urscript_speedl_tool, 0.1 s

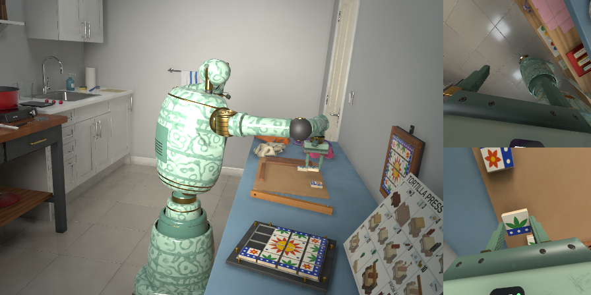R 477 508 1623, 0 100 0, -99 0 13, 49. L -5 403 2128, 0 100 0, 44 0 -90, 110. Base. Camera 569, 2 26 96, 100 -7 0

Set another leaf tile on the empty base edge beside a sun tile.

speedl(in_tool([0.215, 0.090, -0.029, 0.02, -0.02, -0.41]), a=5) # right
rq_move(164) # right
speedl(in_tool([0.000, 0.000, 0.000, 0.00, 0.00, 0.00]), a=5) # left
rq_move(0) # left
set_base([0.000, 0.000, 0.00])
